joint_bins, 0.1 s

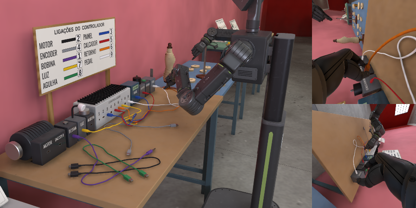R joints 118 95 -117 109 126 -57 -104, 450 -369 223, 58 5 -81, -9 100 0, 14, tips 12 21 104, 13 58 105, 6 36 62, -8 34 55, -18 33 50. L joints 35 23 -54 113 24 -58 -35, 511 -28 101, 70 3 -71, -6 100 -2, 2, tips 12 -29 104, 14 -49 106, 5 -38 53, -8 -36 47, -19 -35 43. Torso joints 760. Base. Camera -164 1731 652, 36 -87 -33, -92 -39 2

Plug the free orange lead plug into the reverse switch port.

128 128 128 128 128 128 128 45 128 128 128 128 128 128 128 128 128 128 128 128 128 128 128 133 118 125 110 130 135 124 0 128 128 128 128 128 128 128 128 128 128 128 128 128 128 128 128 128 128 128
